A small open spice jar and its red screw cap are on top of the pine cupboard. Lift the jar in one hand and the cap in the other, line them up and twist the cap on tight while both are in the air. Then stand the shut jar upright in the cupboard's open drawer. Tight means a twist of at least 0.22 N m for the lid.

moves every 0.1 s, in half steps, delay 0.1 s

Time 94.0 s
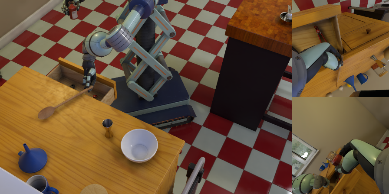C551 R404769629526501404404495474036t515521624i522572625m504572626r488572622e456791751 L435794508486489402491401513000t518449620i521428629m503445622r490457556e481723515

Lt497519504i500485500m501512493
Lt498519503i499487500
Lt498518502m501506495
Lt497519501i500494499
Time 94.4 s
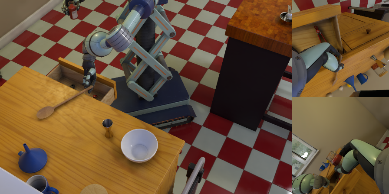C551 R404769629526501404404495474036t516521624i521572625m504572626r488571622e456791751 L435794508486489402490401513012t516463623i520417629m504455616r490457556e481723515

Lt497514501i501494499
Lt498508500i501494498
Li501494499
Li501494498
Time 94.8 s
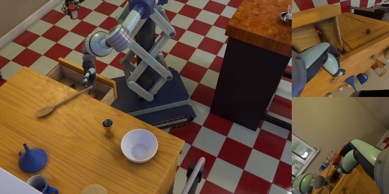C551 R404769629526501404404495474036t516521624i521572625m504572626r488571622e456791751 L435794508486489402490401512031t513480624i521410628m505457614r490457556e481723515

Li500497499
Li500498499
Li500502499
L504498502
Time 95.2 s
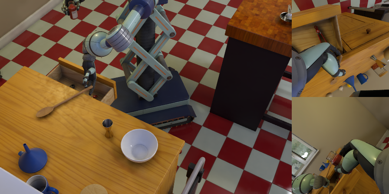C551 R404769629526501404404495474036t516521624i521572625m504572626r488571622e456791751 L435794508486489402490401512034t513480624i521406626m505457614r490457556e481723515

L504498509i500503500
L505500521i500503500
L508500539
L510502552
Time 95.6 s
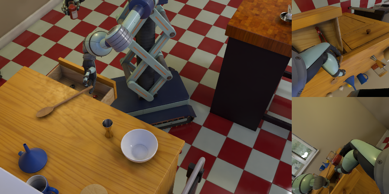C551 R404769629526501404404495474036t516521624i521572625m504572626r488571622e456791751 L435794510486489402490401512032t513480624i521409626m505457614r490457556e480724516

L511502553
L510502545
L508500531
L507500520
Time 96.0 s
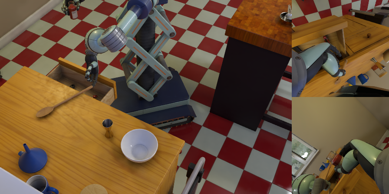C551 R404769629526501404404495474036t516521624i521572625m504572626r488571622e456791751 L437794521486489402490401512031t513480624i521410626m505457614r490457556e474727518

L504498509
Rt500523494r500496499
hold
hold
L503494500502502496500t502503501i503512500m501471511r500503510
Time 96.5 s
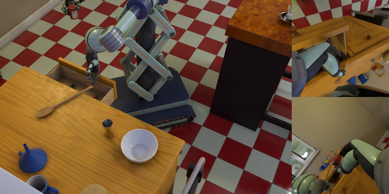C551 R404769629526500404404495474036t516521624i521572625m504572626r488571622e456791751 L437794524486489402490401512031t513480624i521410626m505457614r490457556e473728519

L504488499504506492500e494482502
L506480498504514485500t502503500m501475508
L506472498506518478500m501486502r500500503
L505468497507520475500
